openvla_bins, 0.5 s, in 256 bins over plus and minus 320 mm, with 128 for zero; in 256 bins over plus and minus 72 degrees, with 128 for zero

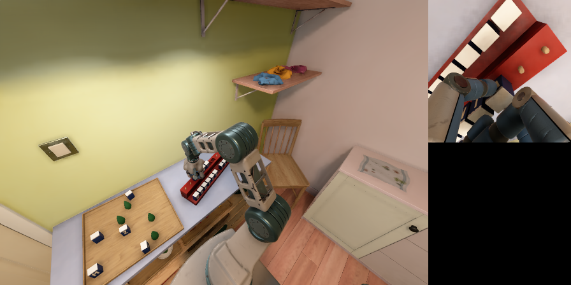R -112 193 837, -3 70 72, -83 -41 36, 19, tips 0 -18 157, -23 0 98, 0 20 158, -21 0 125. Base. Camera 1578, 0 -79 -62

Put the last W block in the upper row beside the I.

128 128 130 121 129 127 6 128 128 128 128 128 128 128 128 128 128 128 128 128 128 128
